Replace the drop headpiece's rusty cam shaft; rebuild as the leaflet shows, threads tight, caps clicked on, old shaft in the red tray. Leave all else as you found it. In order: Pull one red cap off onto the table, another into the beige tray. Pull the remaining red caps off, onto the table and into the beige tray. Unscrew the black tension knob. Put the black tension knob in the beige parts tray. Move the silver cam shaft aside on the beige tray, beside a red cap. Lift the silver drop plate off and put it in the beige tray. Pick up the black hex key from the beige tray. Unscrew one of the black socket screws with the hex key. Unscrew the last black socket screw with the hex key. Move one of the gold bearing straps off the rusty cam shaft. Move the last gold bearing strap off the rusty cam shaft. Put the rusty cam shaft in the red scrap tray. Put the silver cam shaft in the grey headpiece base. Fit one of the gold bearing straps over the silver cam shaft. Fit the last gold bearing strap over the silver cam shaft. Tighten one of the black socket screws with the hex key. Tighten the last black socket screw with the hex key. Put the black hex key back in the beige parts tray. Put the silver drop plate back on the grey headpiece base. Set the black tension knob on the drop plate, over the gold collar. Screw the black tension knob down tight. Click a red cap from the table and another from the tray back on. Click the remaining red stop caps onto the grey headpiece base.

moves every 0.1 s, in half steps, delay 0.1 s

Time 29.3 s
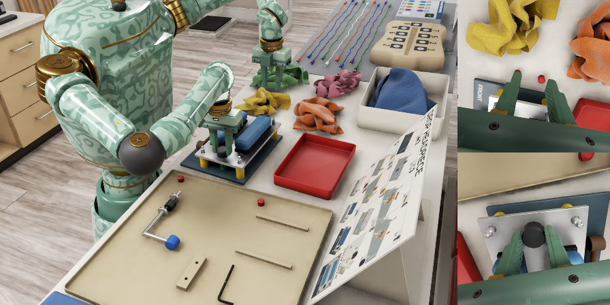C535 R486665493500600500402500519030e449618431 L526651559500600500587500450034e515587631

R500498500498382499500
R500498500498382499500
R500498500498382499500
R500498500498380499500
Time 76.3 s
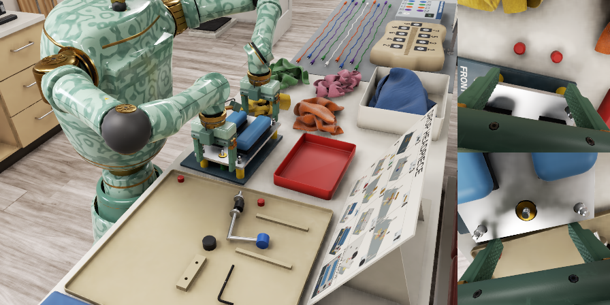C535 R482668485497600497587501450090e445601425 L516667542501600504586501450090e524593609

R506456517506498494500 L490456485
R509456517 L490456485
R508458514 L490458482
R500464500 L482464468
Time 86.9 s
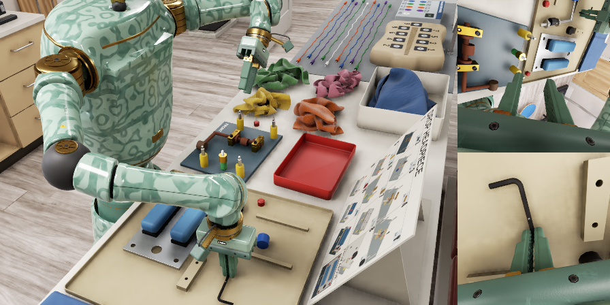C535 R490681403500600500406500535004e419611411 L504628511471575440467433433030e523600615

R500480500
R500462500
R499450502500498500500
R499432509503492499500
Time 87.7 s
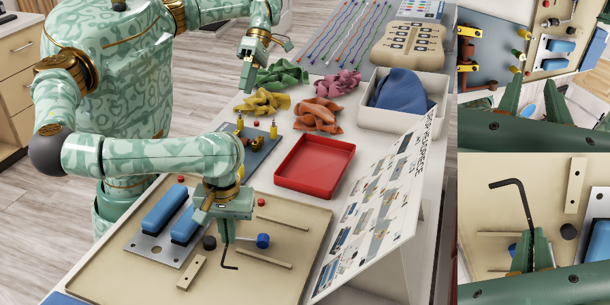C535 R491655412504600506400504508004e416600410 L504628510471575440467433433030e523600615

R508446600518410481500
R508468605517404475500
R509482606516404470500
R508492607513406466500
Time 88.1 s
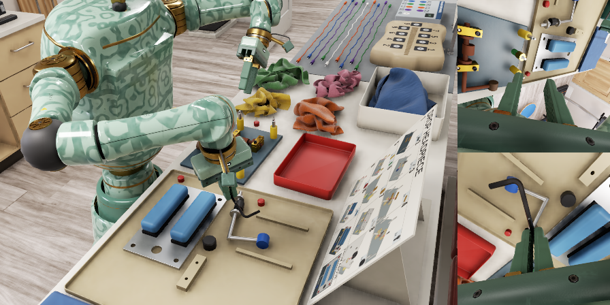C535 R493647433512597523419522446004e415599409 L504628510471575440467433433030e524600615

R508496607511408462500
R508498607509410457500
R508496607507412453500
R509496606506412447500
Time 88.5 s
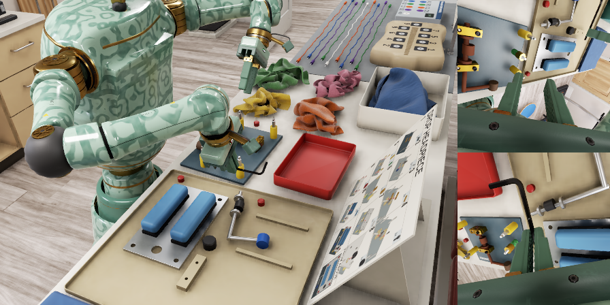C535 R495646455520590539479542412004e416603410 L504628510471575440467433433030e523600614

R509496606505414445500e511522504
R508496605501418443500
R507496606499422439500
R508496605498424436500
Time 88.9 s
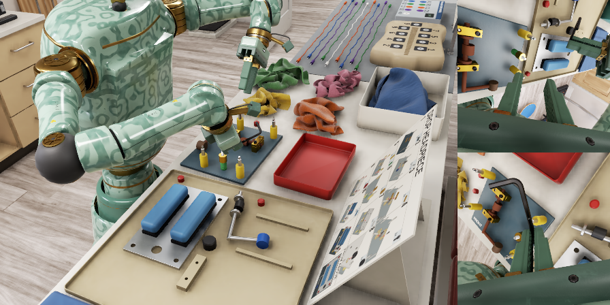C535 R496645477527580553549536421004e419608411 L504628510471575440467433433030e523600615

R507496602498428433500
R506496587498440441500
R504498568498456452500
R502500543500472469500
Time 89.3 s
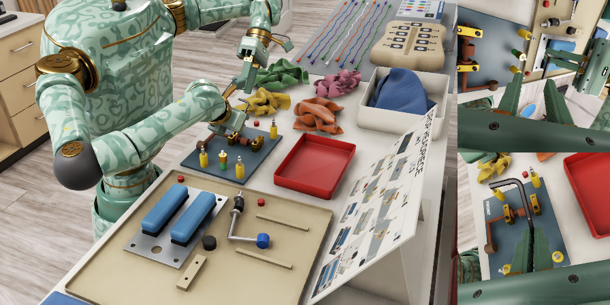C535 R498645495532569565587505451004e424614414 L504628511471575440467433433030e523600615

R500500519
hold
hold
L497510486
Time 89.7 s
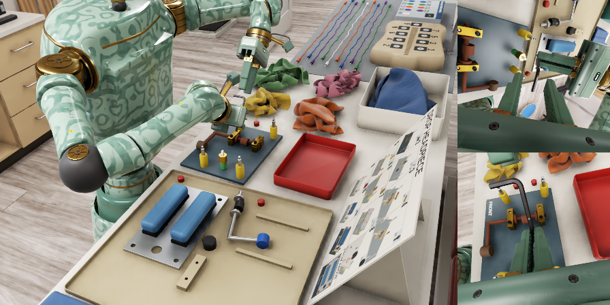C535 R498645497532567567590500456004e425616414 L504628510471575440467433433030e523600615

L494520471499500502500
L493528465
L490528471
L487528476
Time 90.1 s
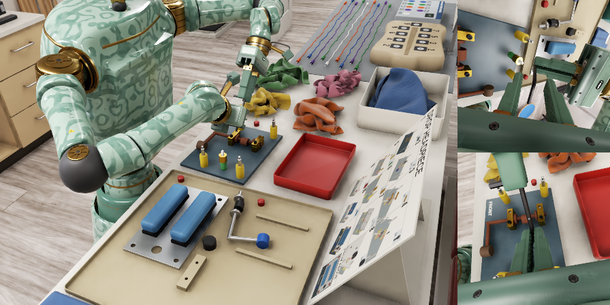C535 R498645497532567567590500456004e425616414 L503633504470574440467433433030e525603608

L486524480
L494516487
L498504496
hold
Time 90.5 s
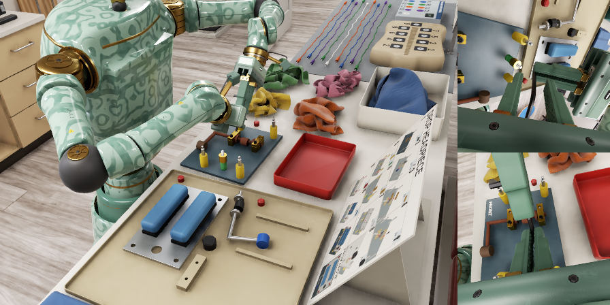C535 R498645497532567567590500456004e425616414 L501637501470574440467433433030e525605606

L499498502
L500498500500500500470
hold
hold
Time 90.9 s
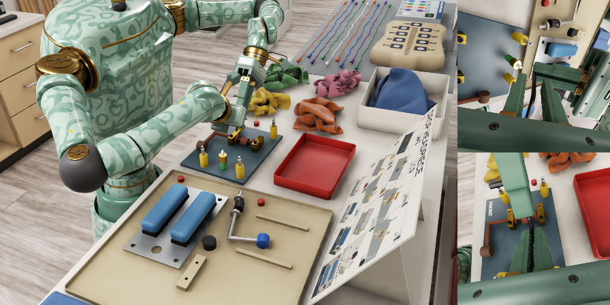C535 R498645497532567567590500456004e425616414 L501637501470574440468433433005e525605606

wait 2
R499500502
L499500502
hold
R499498502498500499500
R500498500
hold
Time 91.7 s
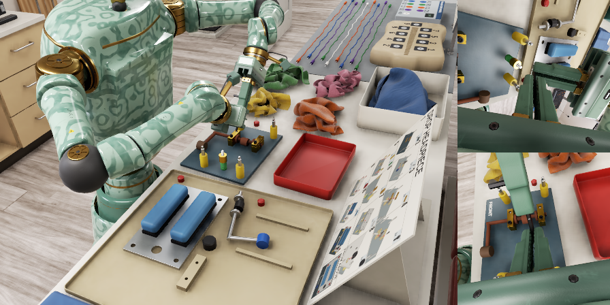C535 R498645497533567566590500456004e425616414 L501637501470574440468433433005e525605606

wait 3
L497500501
hold
hold
R499498502500500500526
hold
hold
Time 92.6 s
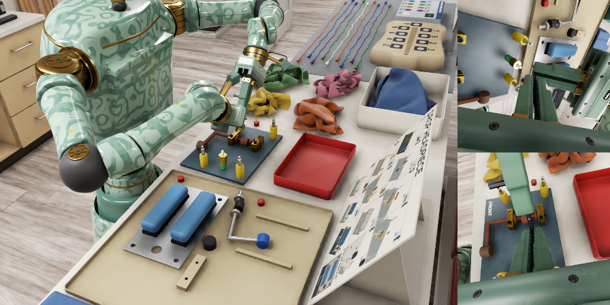C535 R498645498533567567590500456028e425616414 L501637501470574440468433433005e525605606

R498500499
R494492490
R487476476
R472472460497510512500 L496494502502502497500
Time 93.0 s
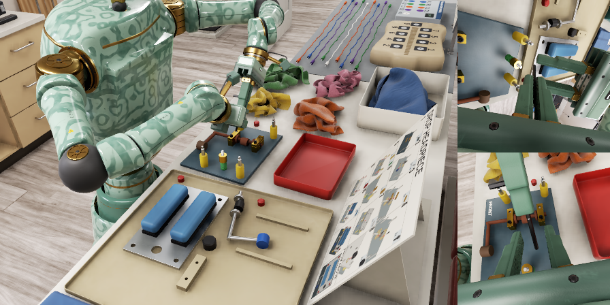C535 R498644496533567567590500456030e423614413 L501637501470574440468433433005e525605606

R457482447494528534500 L495486509506506490500
R446500442491546550500 L490488524518516478500
R440516441488560560500 L482496545534530462500
R439524443484568563500 L475510562547542451500
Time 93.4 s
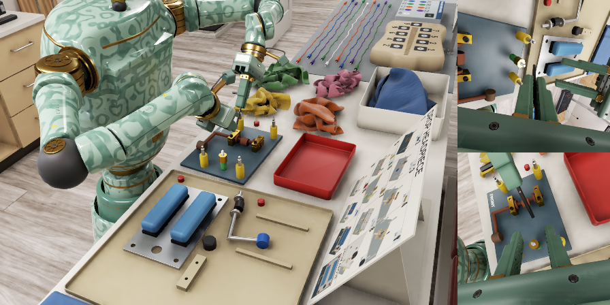C535 R488642485528578555574519435030e415607410 L499636505474582450454444431005e526596602

R438526444480574560500 L473520573558552449500
R438526444476580556500 L475542569559550456500
R437526442473582549500e490470497 L483572553546538469500
R439526443473580542500e493472500 L488580532528524484500
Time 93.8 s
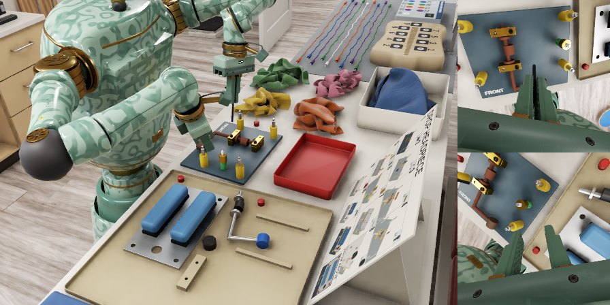C535 R475647473516594530517528405030e412601409 L494643518496599491420491440005e524582589

R441522446470580535500 L495562516513512494500
R449516453470572527500 L497536505
R460512465475554518500
R474510477484536511500 L499502502
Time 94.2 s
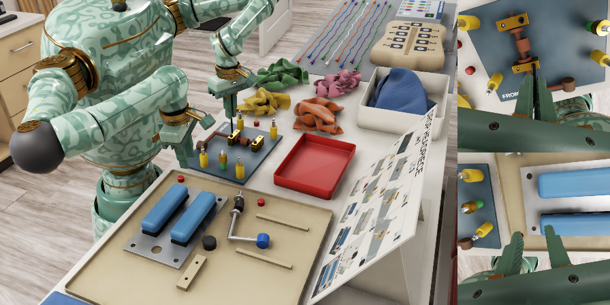C535 R464651462504600506461506408030e410598408 L493655521500600500416500446005e524585585

hold
R497500498
hold
hold
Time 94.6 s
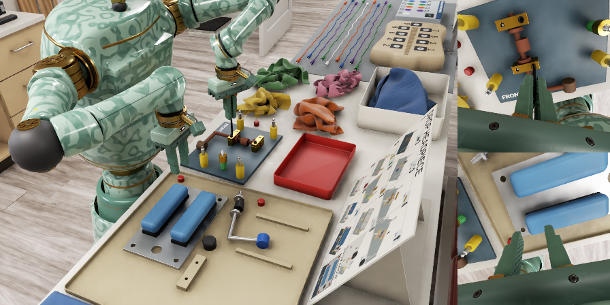C535 R462652460500600500451501413030e410598408 L493655521500600500416500446005e524585585

L497500501500482500500
L497502501501466498500
L496502502501458498500
L496502502500458500500
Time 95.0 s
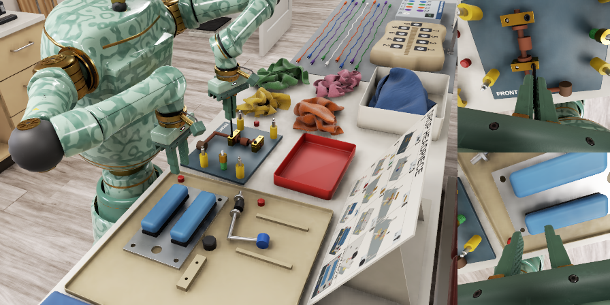C535 R462652460500600500451500413030e410598408 L493655521500600500428500430005e524586585

L498502503500460500500
L498502503500464500500
L496502502500478500500
L497504501
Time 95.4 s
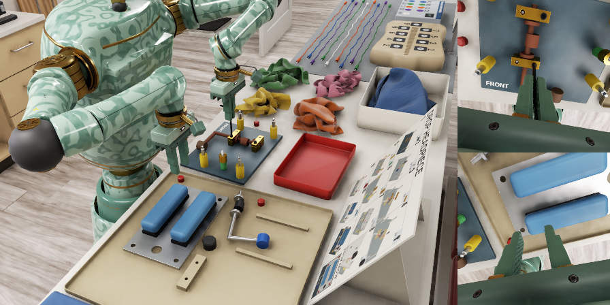C535 R462652460500600500451500413030e410598408 L493656522500600500448500415005e525588585

L498508499
L500508500
L500504500
hold
hold
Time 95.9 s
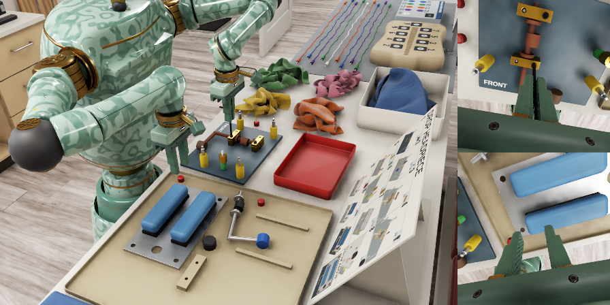C535 R462652460500600500451500413030e410598408 L492657522500600500448500415005e525588585

L500502500498454499500
L500500500499406497500
L500498500499388497500
L500498500501388498500
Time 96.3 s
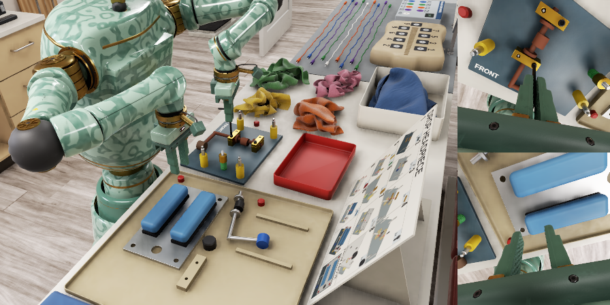C535 R462652460500600500451500413030e410598408 L492657522500600500499500400005e525591585

L500498500501386498500
L500498500501384498500e503532502
L500498500499386497500
L500500500501388498500
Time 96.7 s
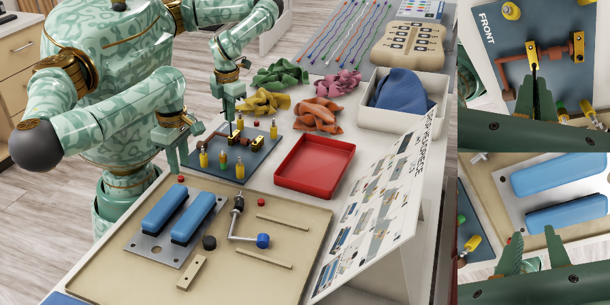C535 R462652460500600500451500413030e410598408 L493656521500600500574500433005e526598586

L500500500501388498500
L499500502501386498500
L499500502498388499500
L499500502500386500500
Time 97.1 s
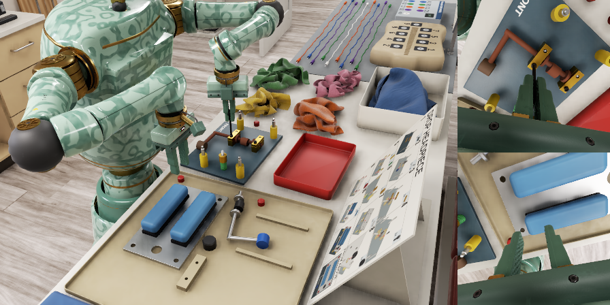C535 R462652460500600500451500413030e410598408 L493656521501600500600499510005e526603586

L499500502500386500500e498538499
L499500502500388500500
L499500502500388500500
L499500502500386500500
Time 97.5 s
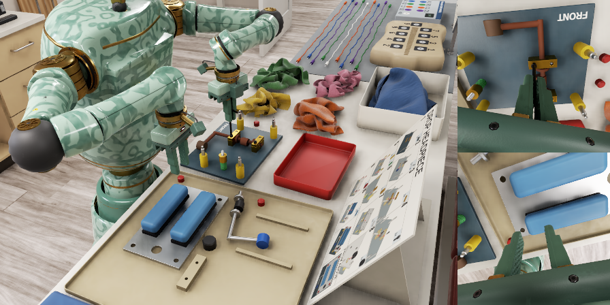C535 R462652460500600500451500413030e410598408 L493656522501600500560500580005e526611586

L497500501500386500500
L497500501500386500500
L497500501500386500500
L497500501500388500500e498512499
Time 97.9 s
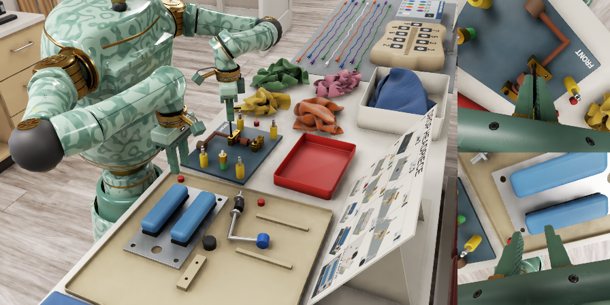C535 R462652460500600500451500413030e410598408 L493656522501600500479500598005e524617585

L497500501500388500500e501496503
L497500501500386500500e501498503
L497500501500388500500e500508500
L497498501500394500500
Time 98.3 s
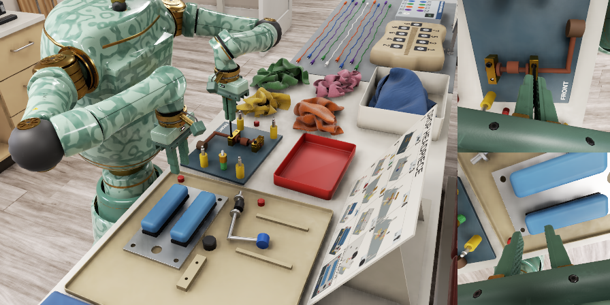C535 R462652460500600500451500413030e410598408 L493656522501600501414500550005e524617585

L497494501499432502500
L497490501499482502500
L498490499499546502500
L500496500500594500500
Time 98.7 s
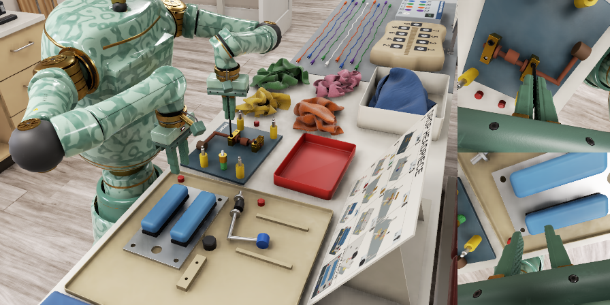C535 R462652460500600500451500413030e410598408 L493655522500600500407500536005e524618585

L500500500500616500500
L500498500499620502500
L500498500499620502500
L500498500499618502500
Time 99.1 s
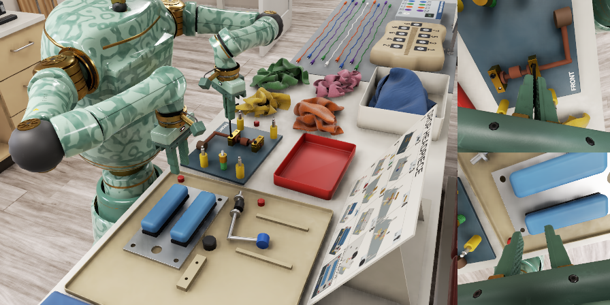C535 R462652460500600500451500413030e410598408 L493655522500600500468500595005e526609586

L498498499499620502500
L498498499499620502500
L498498499499618502500
L500498500499618502500
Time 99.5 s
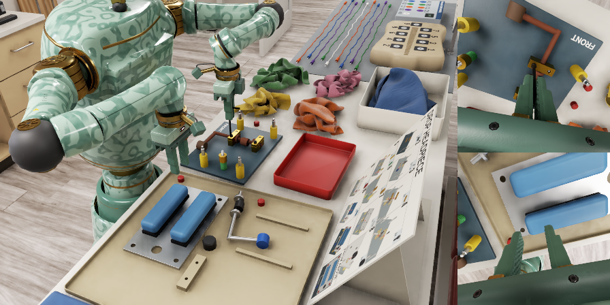C535 R462652460500600500451500413030e410598408 L493655522500600500553500585005e526601586

L500498500499620502500
L500498500499620502500e497476498
L497500501500620500500
L497500501500620500500
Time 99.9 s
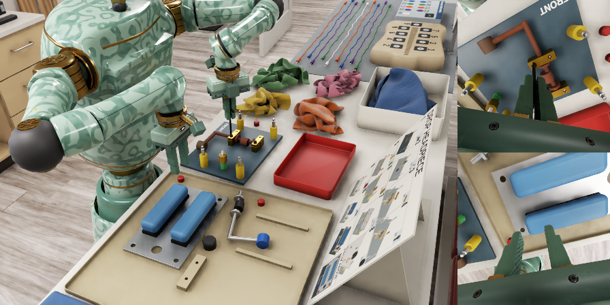C535 R462652460500600500451500413030e410598409 L493655522500600500599500513005e526595586

L497498501499620502500
L499498502501620503500
L499498502501618503500
L499498502499620502500
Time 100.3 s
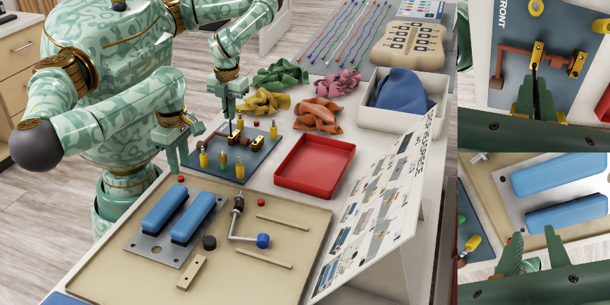C535 R462652460500600500451500413030e410598409 L493655522500600500573500431005e525589585

L499500502499620502500
L499500502500618500500
L499498502502618501500
L499498502501620503500
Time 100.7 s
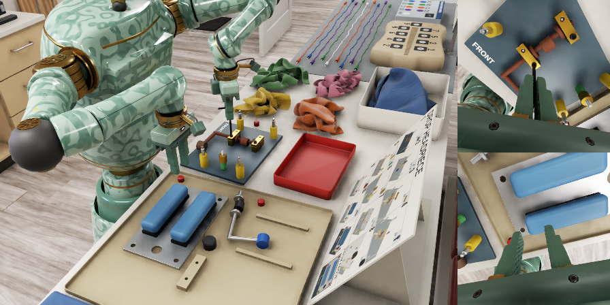C535 R462652460500600500451500413030e410598409 L492655522500600500493500400005e524584585

L499498502501620503500
L501498503499612502500
L499500502500570500500
L499500502500526500500
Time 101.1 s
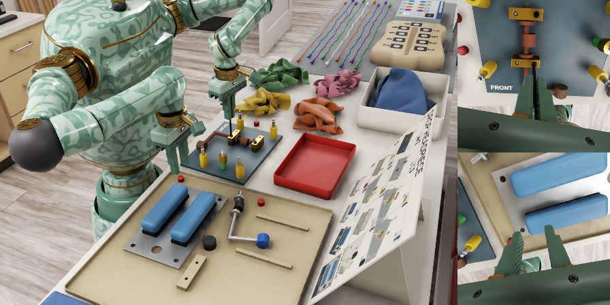C535 R462652460500600500451500413030e410598409 L492655522500600500428500431005e523581585

L500500500
L500502500
L500504500
L500506500
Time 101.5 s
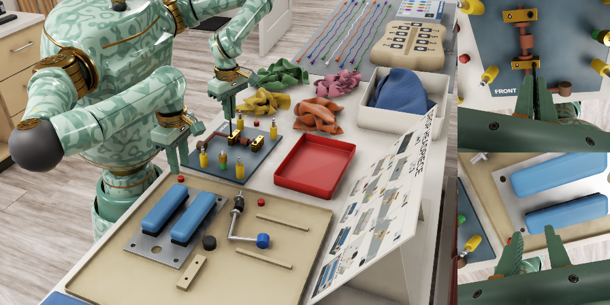C535 R462652460500600500451500413030e410598408 L493656522500600500426500433005e523581585

L499504502
hold
hold
L498500499501452498500
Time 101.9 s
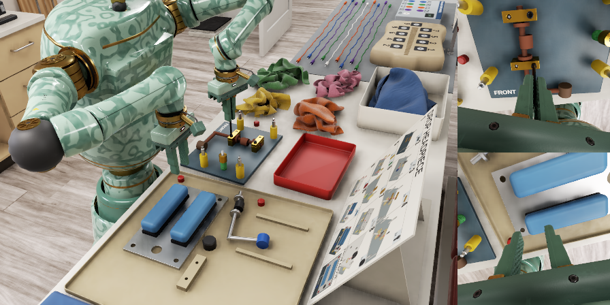C535 R462652460500600500451500413030e410598408 L493656522500600500426500433005e523581585

L498500499501402498500
L498500499501382498500
L498500499500380500500
L498500499498380499500
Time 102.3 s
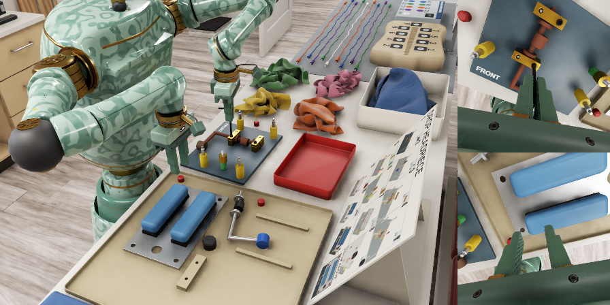C535 R462652460500600500451500413030e410598408 L492656522500600501496501400005e524585584

L500500500499380497500e507530504
L500498500499380497500
L500498500500380500500
L500500500498382499500
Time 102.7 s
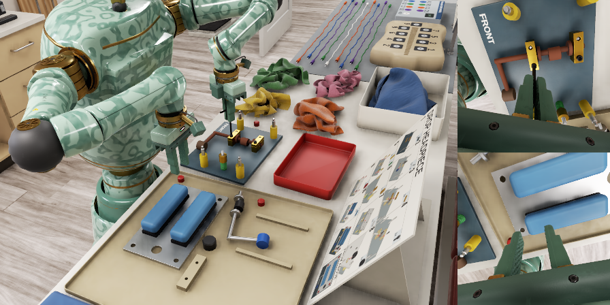C535 R462652460500600500451500413030e410598408 L493656521500600500575500434005e525591585

L500500500499382497500
L500500500501380498500
L500500500500380500500
L500500500498380499500
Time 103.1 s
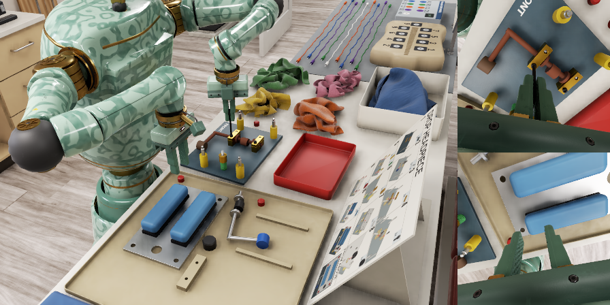C535 R462652460500600500451500413030e410598408 L493656521500600501599500517005e526597585

L499500502499382497500
L499500502501380498500
L499500502500380500500
L499500502500380500500
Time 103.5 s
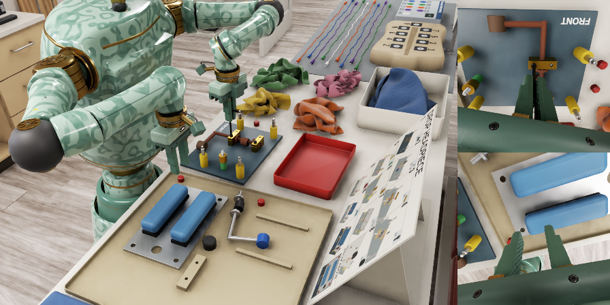C535 R462652460500600500451500413030e410598408 L493656522500600500550500587005e526603586

L499500502498380499500
L497500501500382500500
L497500501500382500500
L497500501500380500500e495544497
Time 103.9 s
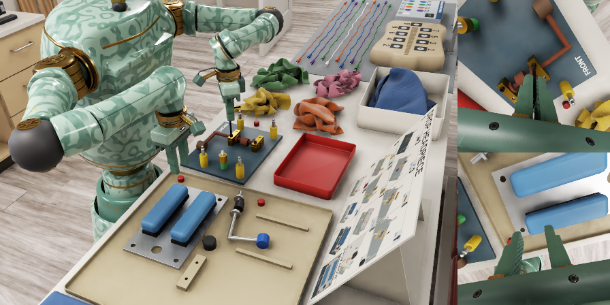C535 R462652460500600500451500413030e410598408 L493656522500600500465500594005e526610586

L497500501500380500500
L497500501500380500500
L497498501500388500500
L497494501500430500500
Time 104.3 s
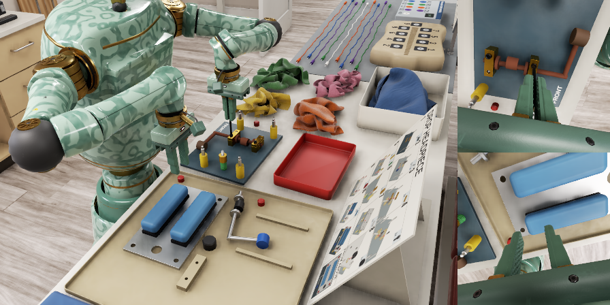C535 R462652460500600500451500413030e410598408 L493656522501600501406500534005e524618585

L498490499499482502500
L498490499499546502500
L500496500500594500500
L500500500500614500500
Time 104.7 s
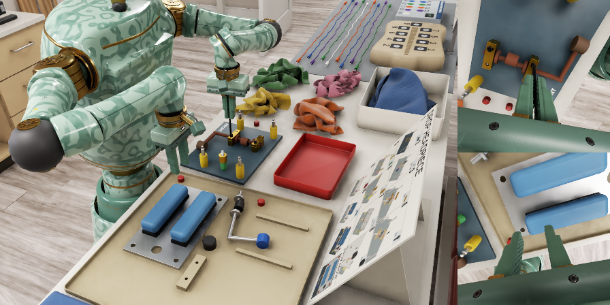C535 R462652460500600500451500413030e410598408 L493655522500600500417500555005e525615585

L500500500499618502500
L500498500499620502500
L500498500499620502500e502470504
L498498499499620502500
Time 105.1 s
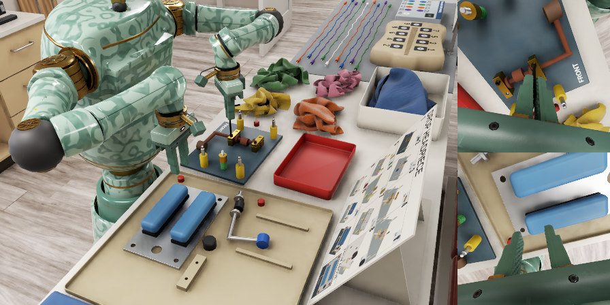C535 R462652460500600500451500413030e410598408 L493655522500600500490500599005e526607586

L498498499499618502500
L500498500500618500500
L500498500500620500500
L497500501501620503500
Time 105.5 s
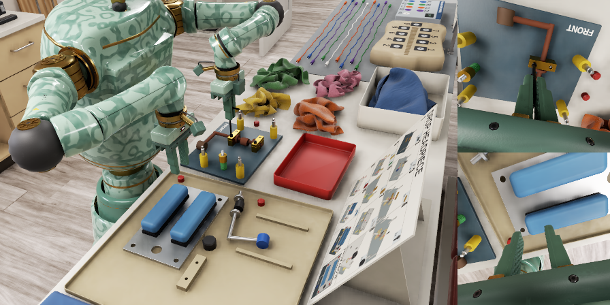C535 R462652460500600500451500413030e410598408 L493655521501600500570499572005e526600586

L497500501501620503500
L497498501499620502500
L497498501499618502500
L497498501499620502500
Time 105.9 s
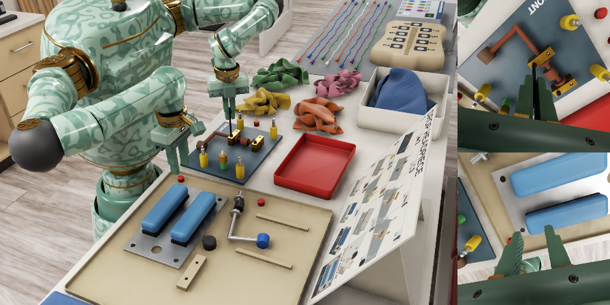C535 R462652460500600500451500413030e410598408 L493655521500600500600500491005e525593586

L499498502499620502500
L499498502502620501500
L499498502502618501500e498484499
L499498502501618503500
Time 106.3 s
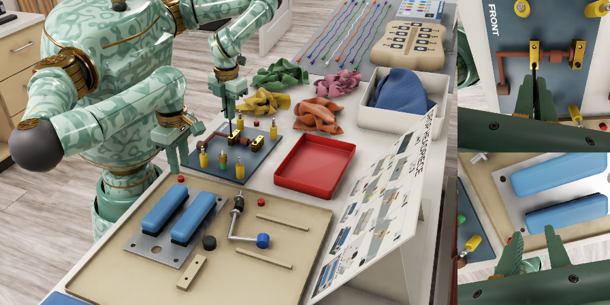C535 R462652460500600500451500413030e410598408 L492655522501600500555500417005e525588585

L499500502499618502500
L499500502499620502500
L499498502501620503500
L501498503501618503500
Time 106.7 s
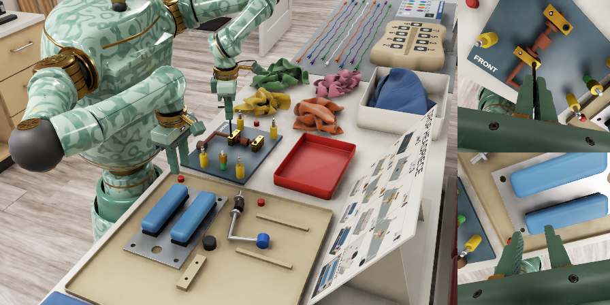C535 R462652460500600500451500413030e410598408 L492655522500600500471500404005e524584585

L501498503500612500500
L499500502500572500500
hold
L500500500
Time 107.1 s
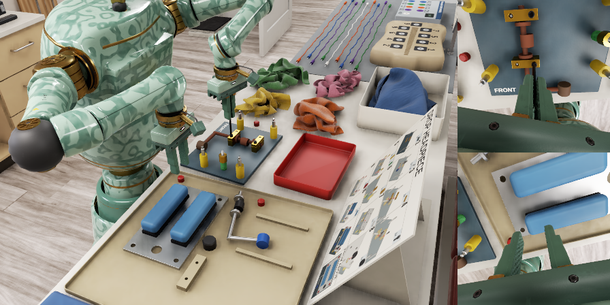C535 R462652460500600500451500413030e410598408 L492655522500600500426500432005e523581585

L500502500500500500500
L500504500
L500506500
hold
